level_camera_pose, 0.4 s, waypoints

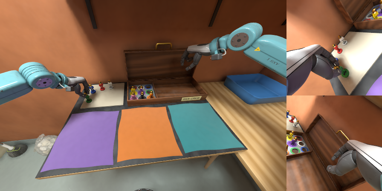R 218 226 470, -16 95 25, -52 -30 80, 11, tips 15 28 124, 16 65 125, 7 44 74. L -322 355 398, 1 100 9, -13 9 -99, 12, tips 15 -31 124, 22 -56 125, 4 -59 125. Base. Head -3 43. Camera 425, 0 68 73, 100 0 0
R555557368484595525448470580011t500500500i500500500m500500500 L420589350501600509487509401012t500500500i500500500m500500500 B500500500 E500500

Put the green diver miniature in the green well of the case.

Rm500500499 L420589350501600509487509401000t500494499i499505498m500503499 E500499
